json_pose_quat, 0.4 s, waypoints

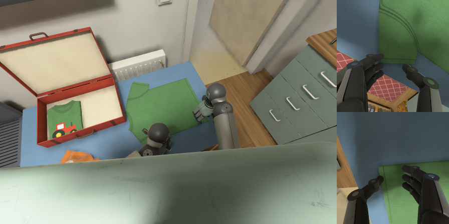R 432 -225 56, -1 0 -100, -28 96 0, 42, tips 0 -30 145, 23 29 147, 0 29 147, -23 29 147. L 281 14 56, 0 0 -100, 72 -69 0, 42, tips 0 31 145, 23 -29 147, 0 -29 147, -23 -29 147. Base. Head -5 64. Camera 114 -6 801, 44 -4 -90, -8 -100 0
{"right": {"position": [0.432, -0.225, 0.056], "rotation": [0.005, 0.139, -0.990, -0.001], "gripper": 0.042, "thumb": [0.000, -0.030, 0.145], "index": [0.023, 0.029, 0.147], "middle": [0.000, 0.029, 0.147], "ring": [-0.023, 0.029, 0.147]}, "left": {"position": [0.281, 0.014, 0.056], "rotation": [0.000, -0.920, -0.391, 0.001], "gripper": 0.042, "thumb": [0.000, 0.031, 0.145], "index": [0.023, -0.029, 0.147], "middle": [0.000, -0.029, 0.147], "ring": [-0.023, -0.029, 0.147]}, "base": [0.000, 0.000, 0.000], "head": [-0.083, 1.115]}

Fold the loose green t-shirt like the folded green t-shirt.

{"right": {"position": [0.428, -0.230, 0.020], "thumb": [0.000, -0.030, 0.144]}, "left": {"position": [0.279, 0.007, 0.021], "index": [0.023, -0.028, 0.147], "middle": [0.000, -0.028, 0.147], "ring": [-0.023, -0.028, 0.147]}}
